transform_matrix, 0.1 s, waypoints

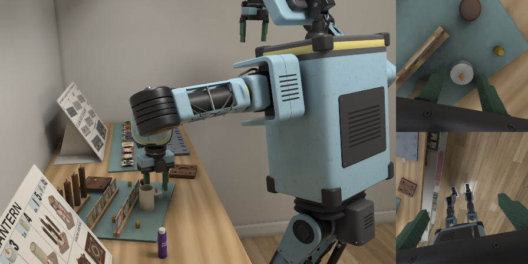R 417 -113 491, 0 0 -100, 0 -100 0, 110. L 268 447 40, 1 0 -100, -15 -99 0, 50. Base. Camera -634 963 578, 76 -57 -31, -60 -80 1
right matrix: 1.000 -0.001 0.003 0.417 -0.001 -1.000 0.001 -0.113 0.003 -0.001 -1.000 0.491; gripper: 0.110
left matrix: 0.989 -0.151 0.011 0.268 -0.151 -0.989 -0.002 0.447 0.011 0.000 -1.000 0.040; gripper: 0.050
base: 0.000 0.000 0.000

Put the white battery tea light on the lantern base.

right matrix: 1.000 -0.002 0.019 0.417 -0.002 -1.000 -0.001 -0.113 0.019 0.001 -1.000 0.491
left matrix: 0.989 -0.150 0.003 0.269 -0.150 -0.989 0.004 0.447 0.003 -0.004 -1.000 0.030
base: 0.000 0.000 0.001
